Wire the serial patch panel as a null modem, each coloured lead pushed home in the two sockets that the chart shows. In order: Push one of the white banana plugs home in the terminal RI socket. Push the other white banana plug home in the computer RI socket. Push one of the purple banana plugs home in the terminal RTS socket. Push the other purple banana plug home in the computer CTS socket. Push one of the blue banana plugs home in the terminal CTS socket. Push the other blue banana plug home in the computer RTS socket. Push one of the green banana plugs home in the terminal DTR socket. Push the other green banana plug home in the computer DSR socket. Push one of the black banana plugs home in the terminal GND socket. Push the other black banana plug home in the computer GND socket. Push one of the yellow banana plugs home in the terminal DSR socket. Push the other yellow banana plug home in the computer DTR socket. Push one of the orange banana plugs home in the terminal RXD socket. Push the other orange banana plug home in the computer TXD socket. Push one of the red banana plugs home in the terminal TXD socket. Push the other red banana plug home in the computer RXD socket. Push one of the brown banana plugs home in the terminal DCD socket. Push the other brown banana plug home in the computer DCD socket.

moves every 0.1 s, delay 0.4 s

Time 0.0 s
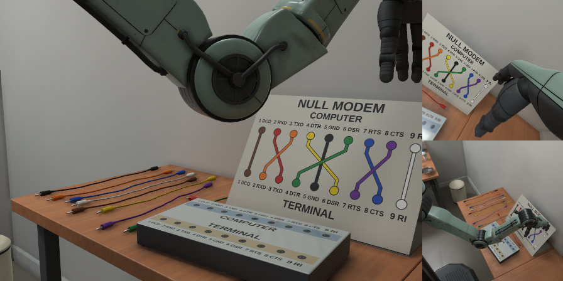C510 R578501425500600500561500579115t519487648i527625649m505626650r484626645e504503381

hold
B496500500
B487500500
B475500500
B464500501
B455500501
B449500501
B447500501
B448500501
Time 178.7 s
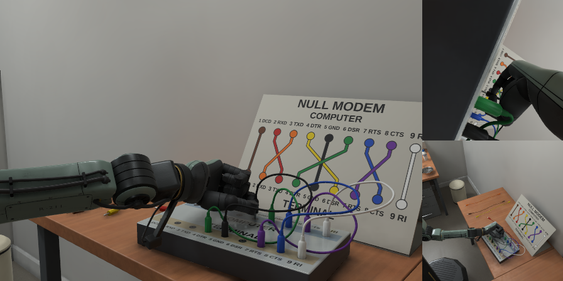C510 R524562441596527499502497600000t523543628i525566631m508554576r486551567e392535374

Rt502512494i503488492
R500502500t501504498i501496498
R500500500t500499500i499500500
Ri498500500
Rt500499500i499501500
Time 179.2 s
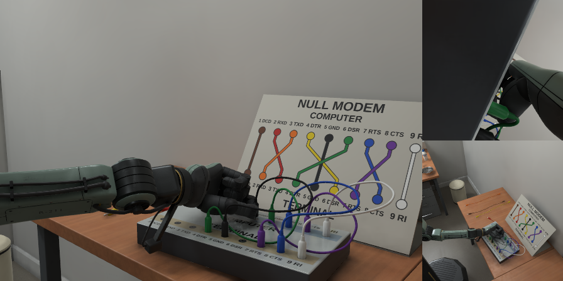C510 R524564441596527499502497600000t523543628i525566631m508554576r486551567e393535374

Rt500499500
Rt500497500i499503500
Rt501495500i499505499
Ri499505499
Rt500499500i499504500m500499503r500499503
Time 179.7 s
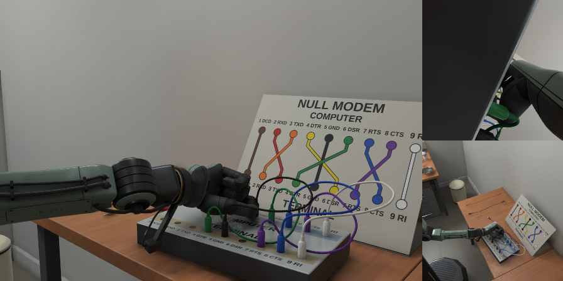C510 R524564441596527499502497600000t523542628i525568631m508554576r486551567e393535374

R499499500t499501500m500499507r500498507
R500493500r500497509
R500488500t499502500i500499500m499499511r500498510
R500487500t500502500i501498499r500499506
R500489500t500501501i500499500
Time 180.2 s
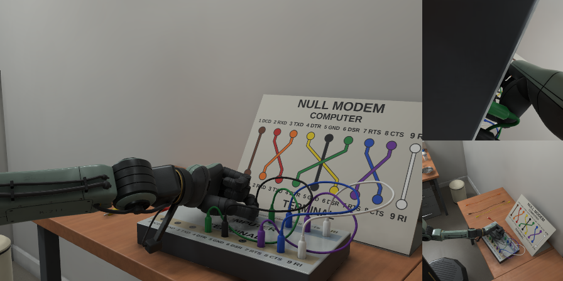C510 R524564441596527499502497600007t523538628i524574630m508554577r487551569e393535374

R500493500t500501500i500498499m500500501
Rt500503498i500496498m500500497r500501498
Rt499500500i500499500m500500501r500500501
Rt500500501i500499501m500500501r500500501
R500500501t500503501i500497501
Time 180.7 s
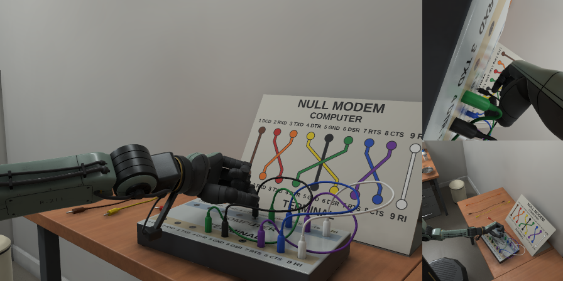C510 R524559441596527499502497600004t522540629i524573631m508552589r487548579e392535374

Ri500495500
Rt500505500i501495500
Rt500504500i501495500
Rt500504500i501495500
Rt500503500i500496500
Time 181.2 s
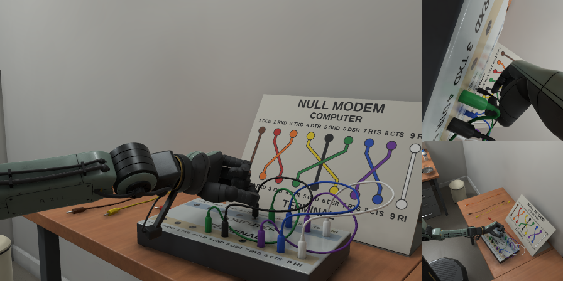C510 R524558441596527499502497600000t522542629i524570631m508552589r487548580e392535374

Rt500504500i500495499
R500501500t500504500i501495499
R500505500t500505499i501495498
R500508500t501507496i502493496m500500499r500500498
R500513500500499500500t502513492i503486491m500500496r500500496
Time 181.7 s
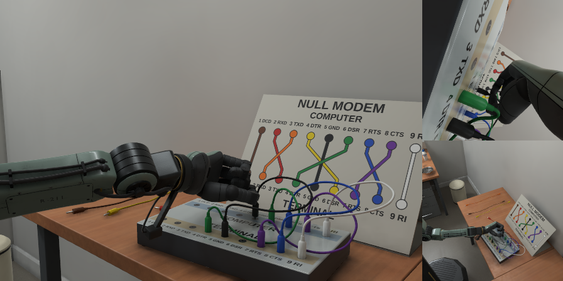C510 R524558441596527499502497600000t522547629i525564631m508552589r487548580e392535374

R500516500t504518488i504482487
R499515500500500501500m500500496r500500496
Rt504518489m500500496r500500497
Rm500500496r500500497
Rm500500496r500501497
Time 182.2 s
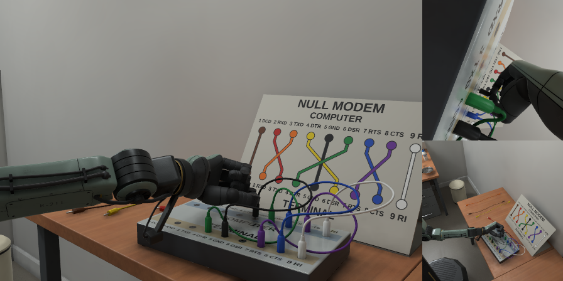C510 R525560441597526500501496600000t521548629i525563632m508552587r487548577e393535374

R500508500t504517489r500501497
R500503500t503511493i503489492m500500501r501500500
R500498500t501499497i500501497m500500506r500499505
R500499500t501491499i499509499r500499507
R499500500t501499500i500501500m500500503r499500507
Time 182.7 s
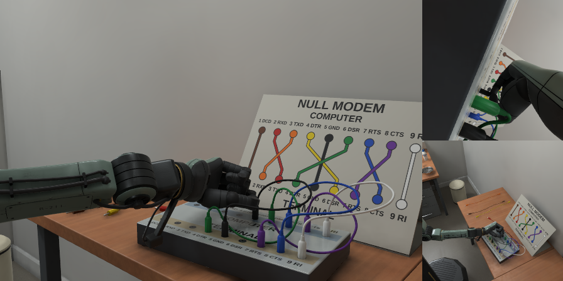C510 R524561441597526500501496600000t521549629i525563631m508552581r487549572e393535374

R496497500t501497502i500504501m500500503r500500504
R494495500t500497501i499504500m500500503
R498497500t500493500i499508500
R505499500500500501500i499506500m500501502
Rt500496500
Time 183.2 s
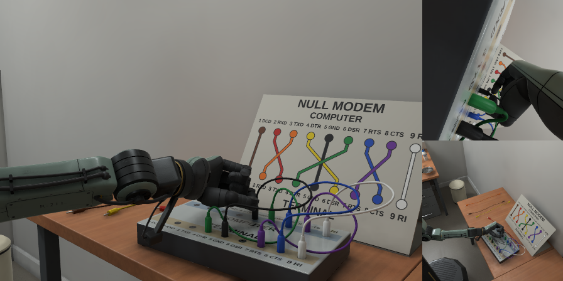C510 R524560441596527500501496600000t522544628i525568631m508552586r486548579e392535374

R502500500
R500500500
Rt500505500i500497500
Rt500506500i501495500
hold
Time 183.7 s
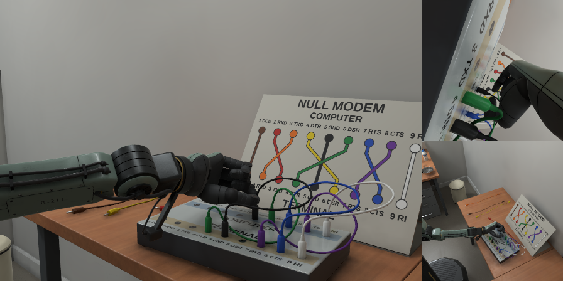C510 R524559441596528500501496600007t522538628i524575630m508553590r487548580e392535374

Rt500503500i501495500
Rt500502500i500495500
Ri500495500
Rt500503500i500495500
Rt500504500i501495500
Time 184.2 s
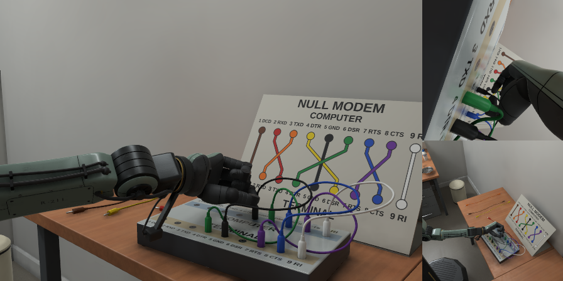C510 R524559441596528500501496600000t522543629i525571631m508553590r487548580e393535374

Rt500504500
R500501500t500504500i501495499
R500503500t500505499i501495498
R500507500t500501499i500498499
R500511500t500508495i501492495m500500498r500500498
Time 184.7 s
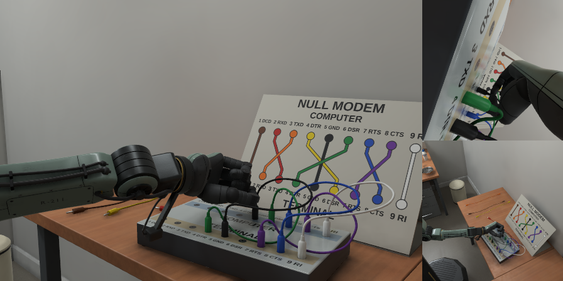C510 R524559441596528500501496600000t522547629i525564631m508553590r487548580e393535374

R500515500t502514492i503486491m500499496r500500496
R500514500t504519489i504482488
R499510500m500500496r500500496
Rt505517490m500500496r500500497
Rm500500496r500500497
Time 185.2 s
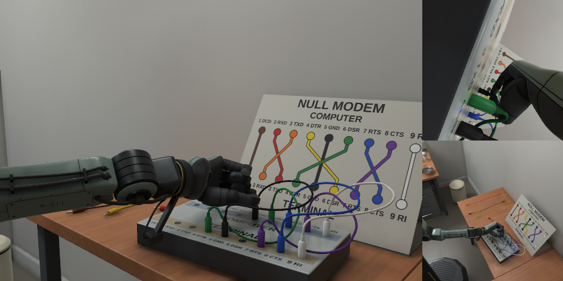C510 R524561441596527500501496600000t520548629i525564631m508553589r487548579e393535374

R499509500m500500496r500500497
Rm500500496r500501497
Rm500500496r500501497
R499506501t504515491i503485490m500500499r500500499
R499501501t503505496i501495495m500500503r500499503
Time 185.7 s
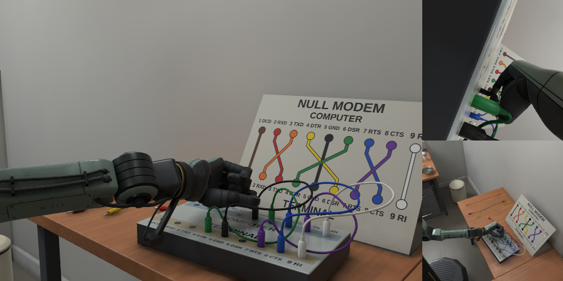C510 R525561441596527500501495600000t520549628i525563631m508552582r487548573e393535375

R499499500t502494499i499506498m500500506r500499507
R499500500t502491500i499510499m500500507r500499507
R497499500t503497501i500503500r500500506
R494496500t501497501i499503501m499501504
R490490500t500496501i499504501m500500503
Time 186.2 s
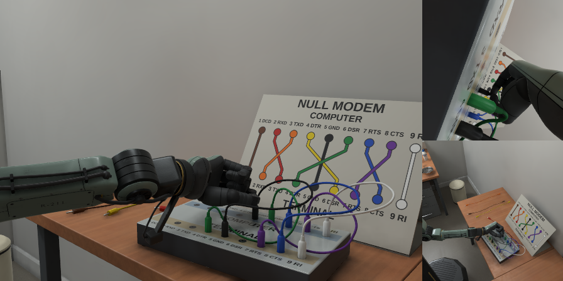C510 R524560441596528500501496600000t520548628i525564631m508552581r487548572e393535374

R487483500m500500503
R480476504498498503500t500496500
R472471508496495508500t500498500
R469475510493493512500
R472486513491491515500
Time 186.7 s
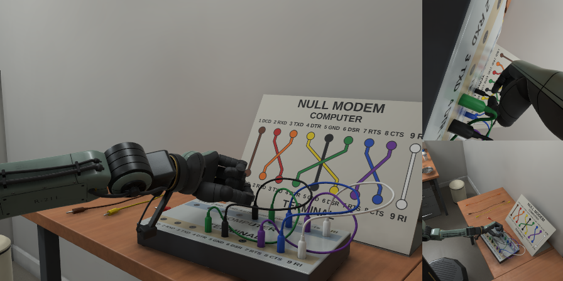C510 R521557441596528500501496600003t522541629i524573631m508553588r487548579e391536373

R476494516490490517500
R478498517489490518500
R477498517489489518500
R475497518489488519500
R474498518489489520500
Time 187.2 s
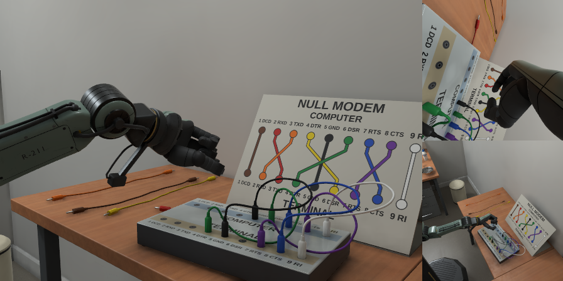C510 R506547446588547507489507599007t522538629i524575631m508552589r487548580e387536373

R474500519489489520500
R474502521489488520500
R472504522489488520500
R471507522488488520500
R470510523488488520500
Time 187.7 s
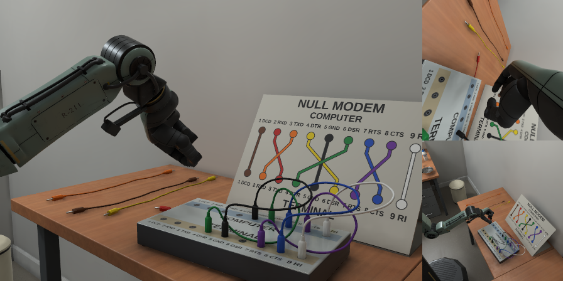C510 R491547456565575510465519592007t522538629i524575631m508552589r487548580e401533382

R469512524489489520500
R469514524489489520500
R469515524490489519500
R471515523491490517500
R473516520491490516500
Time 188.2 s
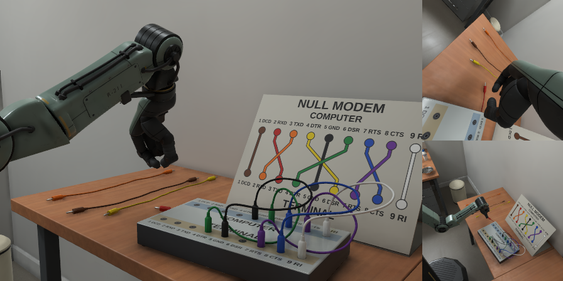C510 R474552468533595501439520576007t522538629i524575631m508552589r487548580e415526396

R478516516492492514500
R483516514494494511500
R486516512495494510500
R487516511495495509500
R488516509496496508500
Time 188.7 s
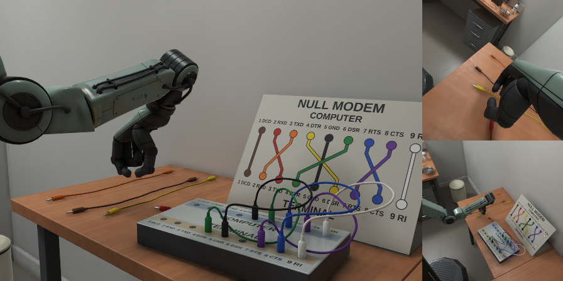C510 R457561479501599485420510559007t522538629i524575631m508552589r487548580e423515412

R491513506498497506500
hold
R500501500500500500500
R500500499
hold
